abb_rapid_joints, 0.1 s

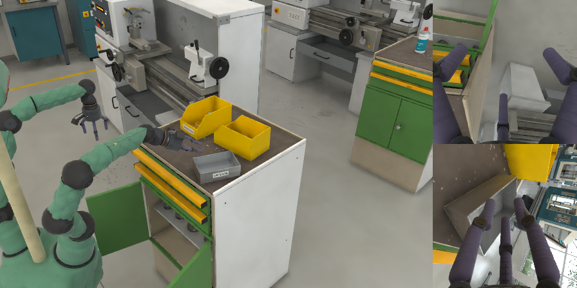R joints 19 -41 48 87 -79 45 135, 406 -573 780, 42 -77 -48, 64 -12 76, 30. L joints -37 34 -5 72 -16 91 39, 492 -55 740, 0 0 -100, 0 100 0, 102. Torso joints 13. Camera -917 -928 1707, 82 17 -55, 19 -98 -1
T_ROB_R: MoveAbsJ [19.0,-40.8,48.0,86.7,-79.0,45.4,135.2], vmax, fine, tool0;
T_ROB_R: g_MoveTo 30.4;
T_ROB_L: MoveAbsJ [-37.2,34.3,-5.0,72.0,-15.9,91.1,38.7], vmax, fine, tool0;
T_ROB_L: g_MoveTo 102.0;
Set_torso [13.4];

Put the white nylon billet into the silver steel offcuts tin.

T_ROB_R: MoveAbsJ [18.9,-42.1,47.3,88.5,-76.9,44.6,133.4], vmax, fine, tool0;
